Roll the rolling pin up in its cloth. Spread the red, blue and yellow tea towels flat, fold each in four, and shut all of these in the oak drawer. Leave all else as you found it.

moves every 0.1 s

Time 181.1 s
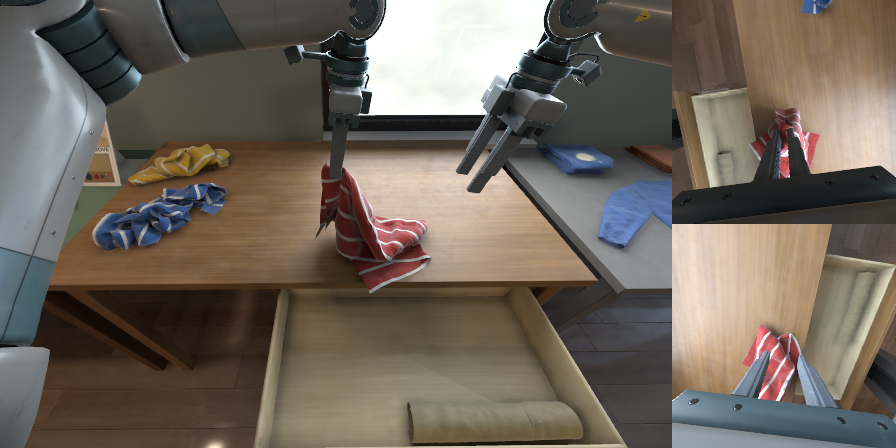C545 R566574353483599500499500400050e638518294 L499574363491600500500500600012e425513334 E500545

R537502478 L524495503501500495500e517501502
R536502476e523511471 L527495503500500494500e519501502
R535503473500500498500e522510469 L530496504500500494500
R531504470500500497500 L536497505500500492500
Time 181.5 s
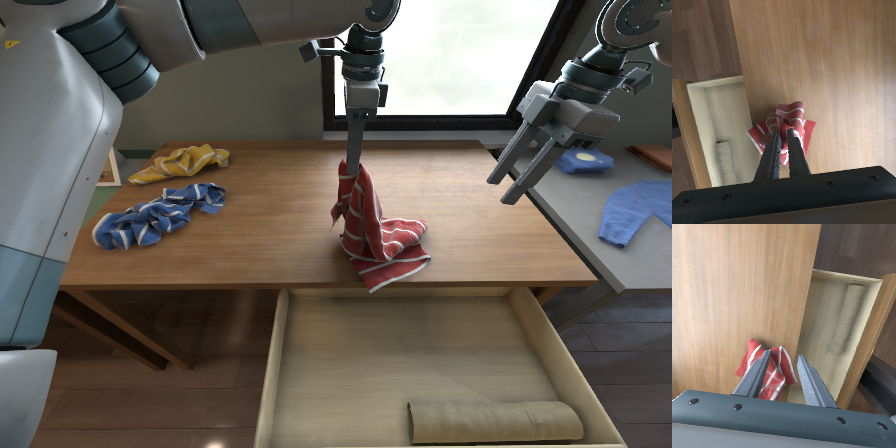C545 R579575345485599501499501400050e647522283 L509573365497600500500500600012e431513335 E500545

R527506469499500496500 L540499506501500491500
R523508468499500496500 L543501507501500491500
R519509469499500496500 L544502507501500491500
R516510469500500496500 L544504507500500491500e530511503
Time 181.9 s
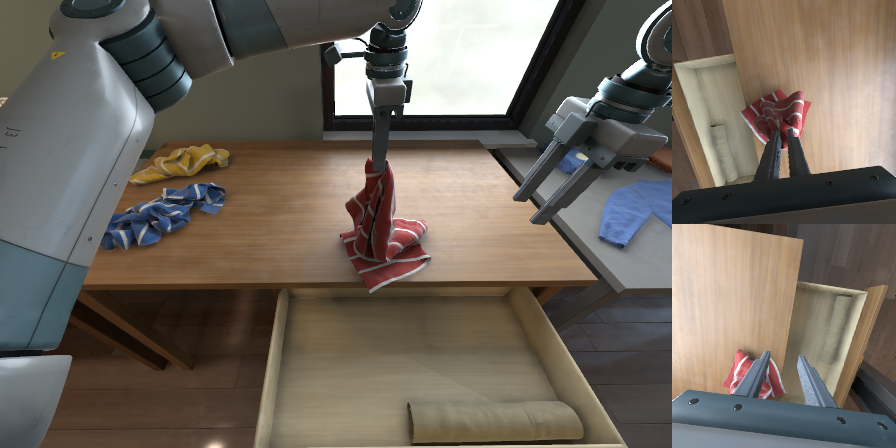C545 R588577334489599500499500400050e653526274 L523573367507600500500500600012e440516336 E500545

R514510470500500496500 L544504507501500491500
R513511470500500496500 L543505507501500492500
R512512471 L544506507501500492500
R511514472499500497500 L544507507500500491500
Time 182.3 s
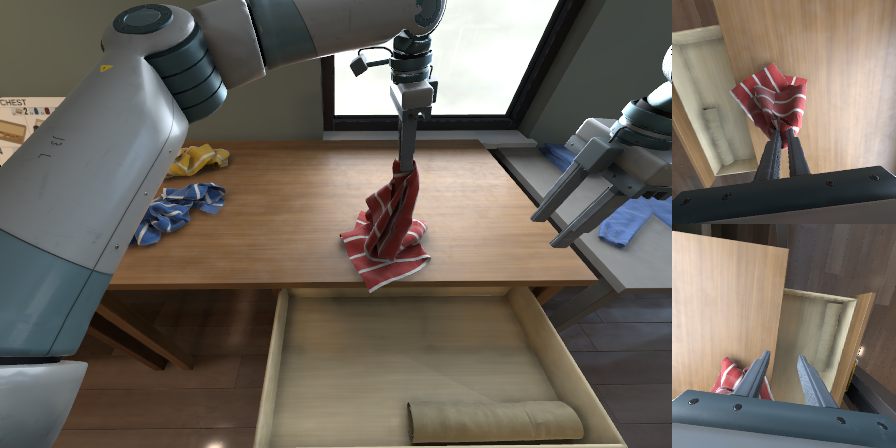C545 R592581324493600501499501400050e657531266 L539575370516599500500500600012e450519336 E500545

R510515473499500496500 L544508507500500491500
R508516475499500495500 L543510506501500490500e527516500
R506516477500500495500 L541514506501500489500e524517501
R503517481 L537520505501500490500
